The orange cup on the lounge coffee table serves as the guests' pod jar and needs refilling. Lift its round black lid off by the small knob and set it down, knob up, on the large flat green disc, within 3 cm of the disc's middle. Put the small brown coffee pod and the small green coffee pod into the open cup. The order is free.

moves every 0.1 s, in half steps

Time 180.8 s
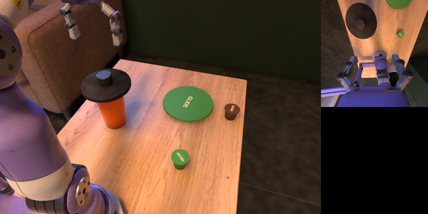C545 R467549347500600500595500469082

hold
R498506505500498500500
R494514515500496500500
R488530527500488500500
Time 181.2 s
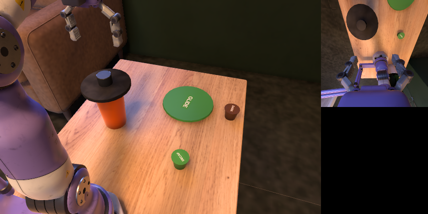C545 R466552349500600500596500471082

R481550545500480500500
R477566554500474500500
R475576558500472500500
R478578551501474502500
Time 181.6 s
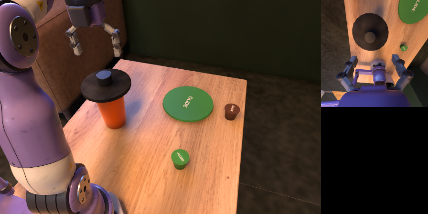C545 R461567361500600499599500490082

R484574541501478502500
R488566527502486499500
R494554515502494499500
R498540505
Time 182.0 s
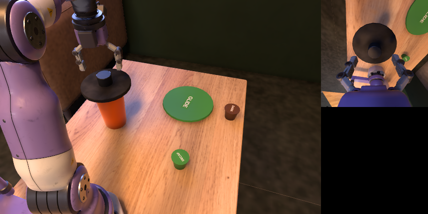C545 R459580366500600500600500499082

R501526502
R500512500
hold
hold
R500502500500498500460
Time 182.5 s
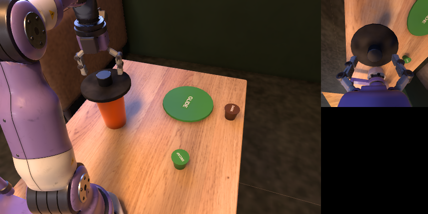C545 R459583366500600500600500499082

R500508500500500500460
R500512500500500500460
hold
R500502500500500500460
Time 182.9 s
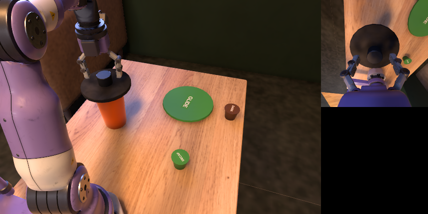C545 R459584366500600500600500499065

R500500500500500500463
hold
hold
hold
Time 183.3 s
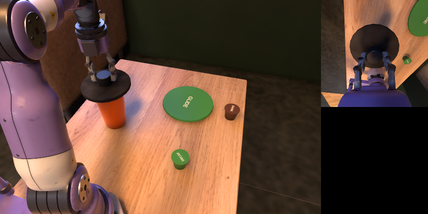C545 R459584366500600500600500499038

hold
hold
hold
hold
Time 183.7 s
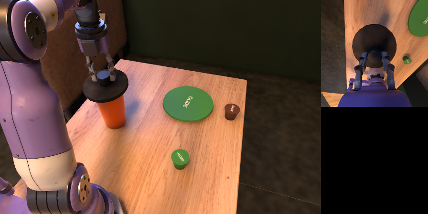C545 R459584366500600500600500499035

R500488500500500500492
R505476502500502500504
R525470509500510500500
R552472515500518500504
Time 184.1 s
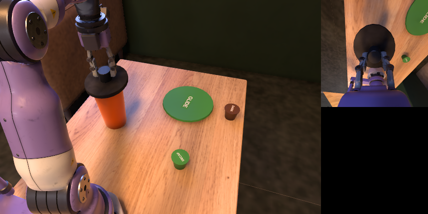C545 R461580367500600500600500496033

R576482522500526500500
R592494529500530500500
R598506532501530497500
R598514532501528497500
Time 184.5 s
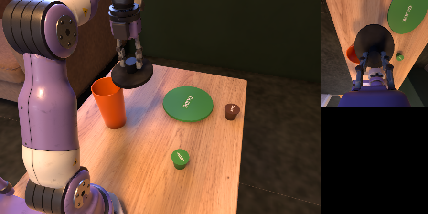C545 R480578372500600500597500475032

R597524530502526499500
R596534529502524499500
R591544527502522499500
R586554527502520499500
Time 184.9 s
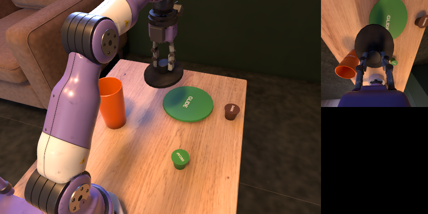C545 R501585379500600499591500458031

R576566526502516499507
R566576523502512499500
R551580517502510499500
R535578513502506499500
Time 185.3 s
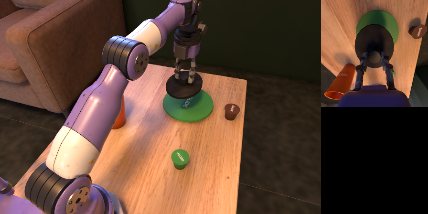C545 R516601383499600500586500448031

R520570507502504499500
R512562505
R506550503
R501538502499500498500
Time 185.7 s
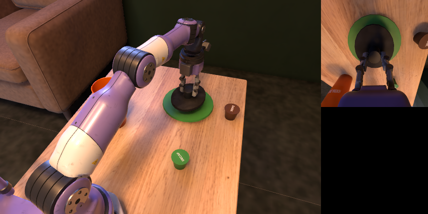C545 R519614384500600500585500447031

R500526500
R500514500500500500500
R500506500
hold
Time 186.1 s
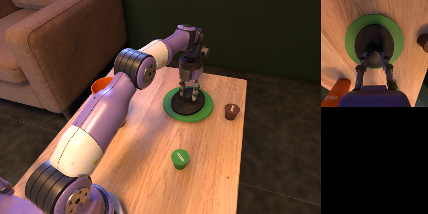C545 R519618384500600500585500447031

hold
R500502500500500500540
R500502500500500500540
R500502500500500500540
R500502500500500500540
R500502500500500500540
R500502500500500500540
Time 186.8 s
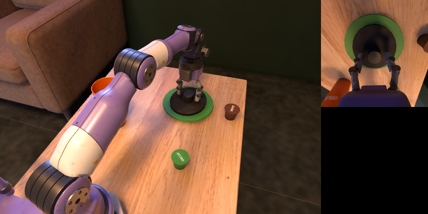C545 R519619384500600500585500447065

R500500500500500500529
hold
hold
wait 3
R500488500
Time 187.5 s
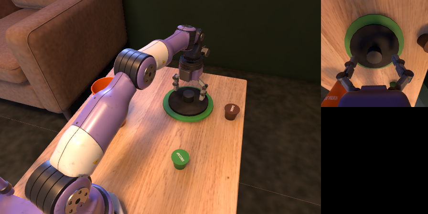C545 R519618384500600500585500447082

R503474498500502500500
R519462489502508499500
R539458480505516497500
R559468470509524495500
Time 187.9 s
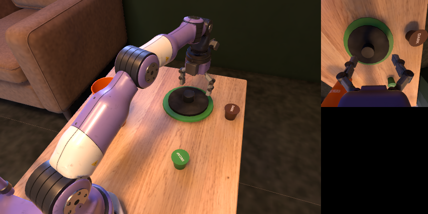C545 R525610381502600503580500440082

R575482463510530492500
R582498459510532492500
R583510460510532492500
R576524464508528493500
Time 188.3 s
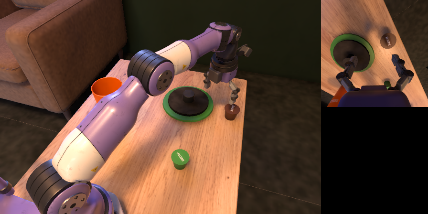C545 R543610372508599509563502423082

R566532470505524493500
R545538482503514494500
R527540494501506497500
R513534499
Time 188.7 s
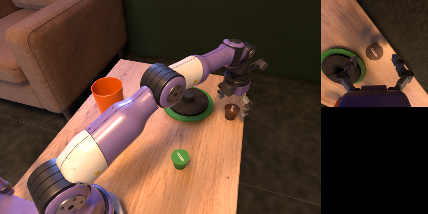C545 R552619369511599510556502417082

R504520503
R501510502
hold
hold
hold
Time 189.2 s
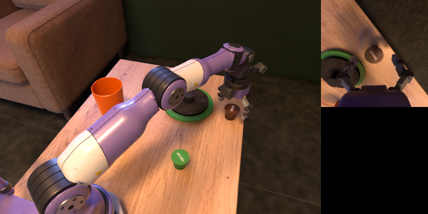C545 R552621369512599510556502417082

R499506503502500499462
R499512503
R499508503
hold
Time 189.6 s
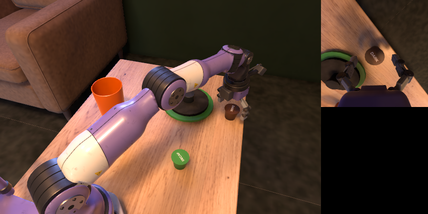C545 R552622369512599511556502417080

hold
hold
hold
hold
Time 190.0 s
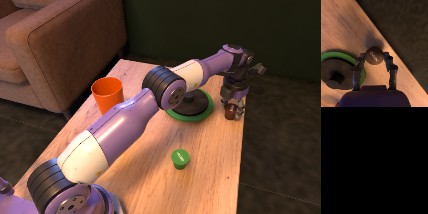C545 R552622369512599511556502417046

R499488498
R495472498498498501497
R472454499498494501500
R447440500500490500500
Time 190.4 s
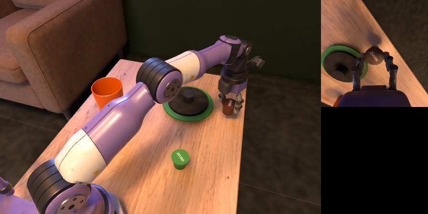C545 R548614369512599510558502419046

R425436496500486500500
R408442496500482500500
R402446497498478501500
R400448497498476501500
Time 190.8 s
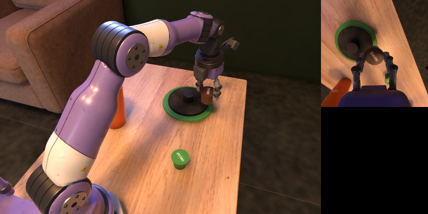C545 R528601369511599512569501428046

R400452497498474501500
R398456498498472501500
R395456497499470503500
R395458497499468503500
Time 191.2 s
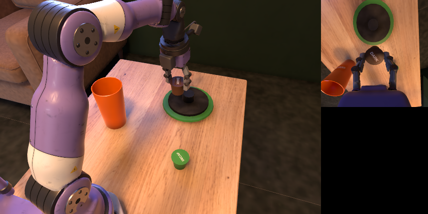C545 R506591368509599514583501444046

R395460497498466501500
R395462497498464501500
R395464497498462501500
R398466498499462503500
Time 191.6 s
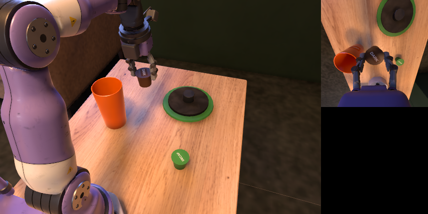C545 R483583367506599515595499469046

R400470497499464503500
R407474497500464500500
R419482499500468500500
R435492498499476503500
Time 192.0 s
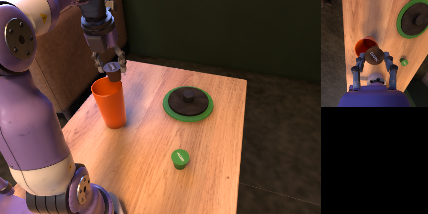C545 R464578367502599516600499493046

R456500499499484503500
R475506500499490503500
R488506500
R496502500
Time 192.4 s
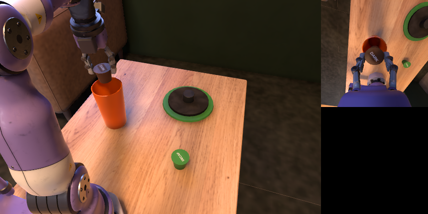C545 R459579366500599515600500499046

hold
hold
R500512500
R500528500
R500538500
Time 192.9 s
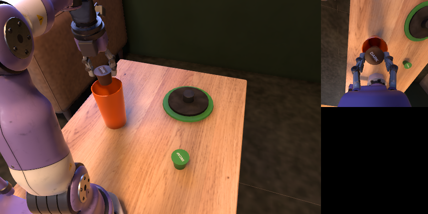C545 R459582367500599515600500499046

R500542500500500500536
R499534498
R499520498
R500508500
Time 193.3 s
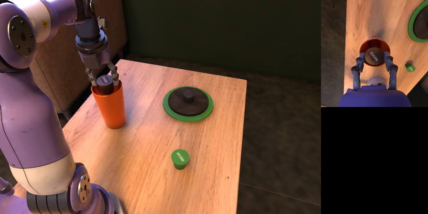C545 R459589366500599515600500499046

hold
hold
R500500500
hold
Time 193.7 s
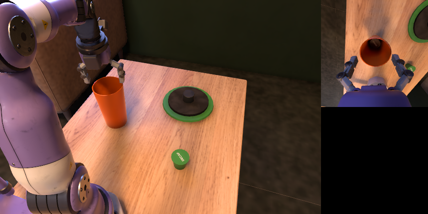C545 R459590366500599515600500499082

hold
hold
R500486500
R505472497
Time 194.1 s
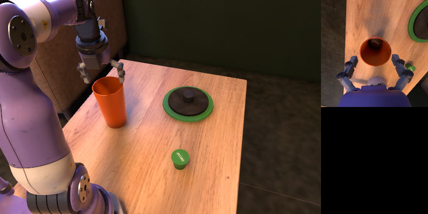C545 R459588366500599515600500499082

R519468485500506500500
R536472471497514499500
R557492454496524500500
R573514443494532501500
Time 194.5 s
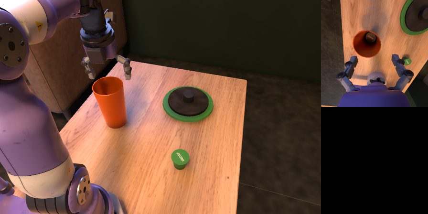C545 R467583360501599514599500488082

R578530438493536499500
R573540438491538500500
R571544442491536500500
R568546446492536502500
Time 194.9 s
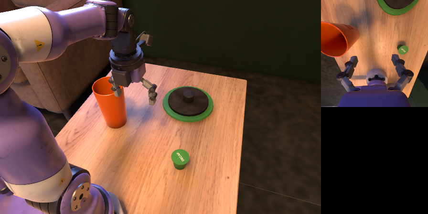C545 R483591347503600508593501462082

R567548447492538502500
R564550446494538501500
R562554447494538501500
R560558451492536502500
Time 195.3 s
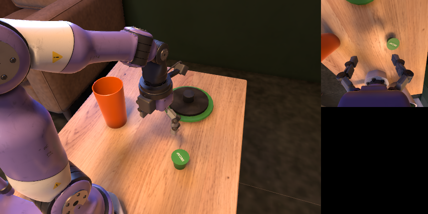C545 R497602336501600503578501438082

R555560455494532501500
R548558459497528502500
R535554472498522501500
R521548484499512498500
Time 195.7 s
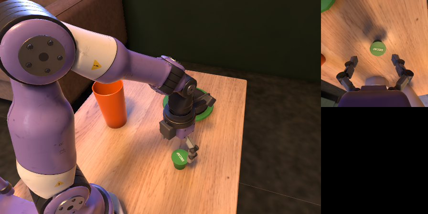C545 R507615327499600501564501423082

R510536492499506498500
R503522496499502498500
R499510498
hold
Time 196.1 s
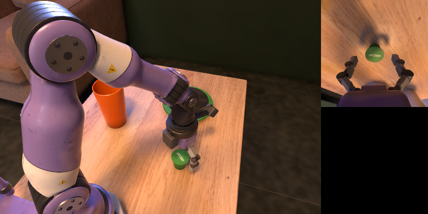C545 R508620326500600500562500421082

hold
R500506500500500500462
R500512500
R500510500
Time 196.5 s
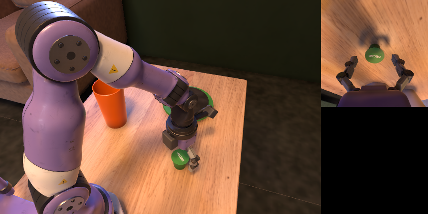C545 R508622326500600500562500421081

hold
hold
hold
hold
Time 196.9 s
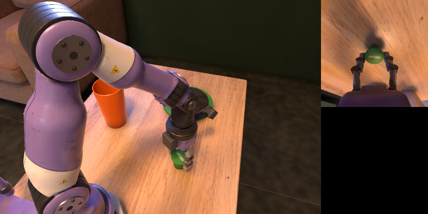C545 R508622326500600500562500421046

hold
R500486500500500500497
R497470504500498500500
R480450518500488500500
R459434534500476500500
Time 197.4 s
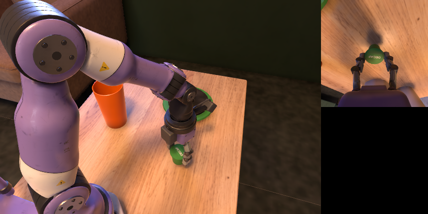C545 R507615328500600500565500424046

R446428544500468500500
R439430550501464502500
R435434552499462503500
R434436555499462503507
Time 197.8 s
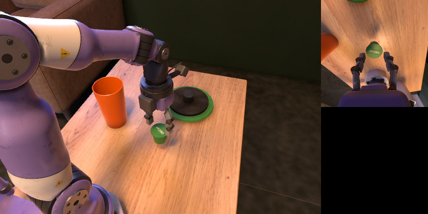C545 R494600338501600500582499443047

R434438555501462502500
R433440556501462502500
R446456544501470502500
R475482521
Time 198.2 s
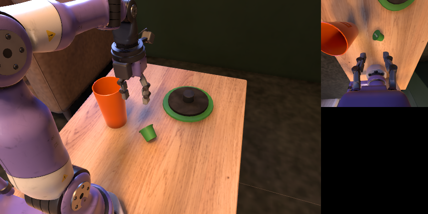C545 R480587349501600500594499466044

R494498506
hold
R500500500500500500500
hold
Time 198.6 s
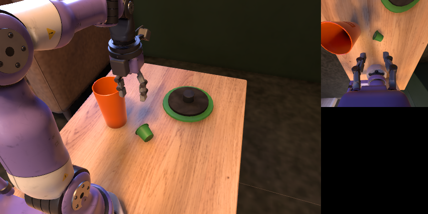C545 R480587350500600500594500467044

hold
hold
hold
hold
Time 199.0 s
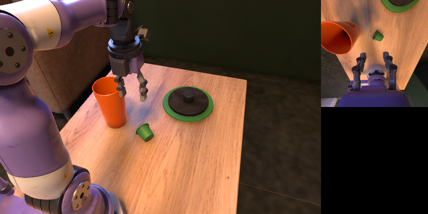C545 R480587350501600500594500467044

hold
hold
R501508493500504500538
R502520483501508502500
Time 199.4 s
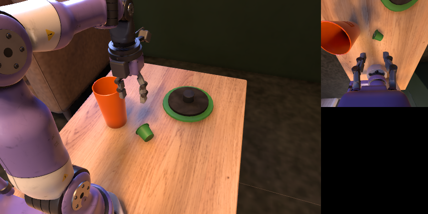C545 R480588349500600500594500465044

R501530477501516502500
R501536472500524500500
R500542475500528500500
R501544481500528500500
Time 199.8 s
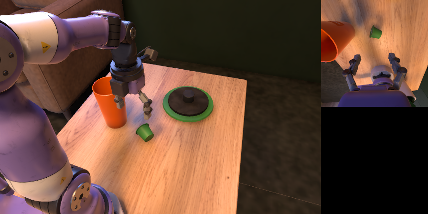C545 R480597344500600501586501449079

R505548493500530500500
R509552504500532500500
R512554514498532501500
R513552520499532498500
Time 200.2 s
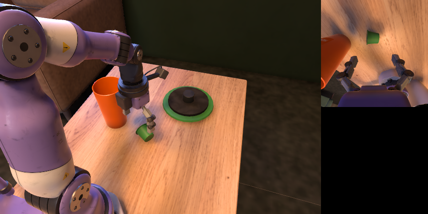C545 R482609345499600500571500430082

R514552524499528498500
R513550523500522500500
R510546517502514499500
R506540510
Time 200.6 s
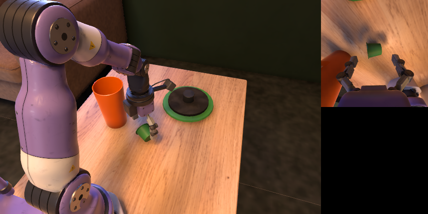C545 R484620349500600500560500420082

R502530503
R500518500
R500508500
hold
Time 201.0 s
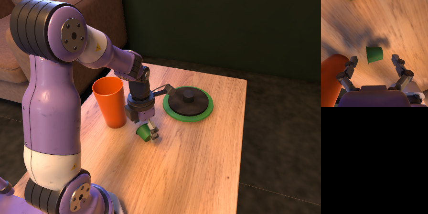C545 R484623349500600500560500420082

hold
R497506499500498500460
R496512500500498500460
R496508500500498500460
hold
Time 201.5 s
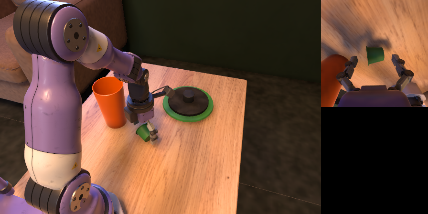C545 R484625349500600500561500421082

R500500500
R500500500500500500460
R500500500500500500472
hold
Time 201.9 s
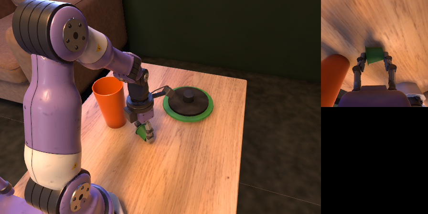C545 R484625349500600500562500421042

hold
hold
hold
R500488500
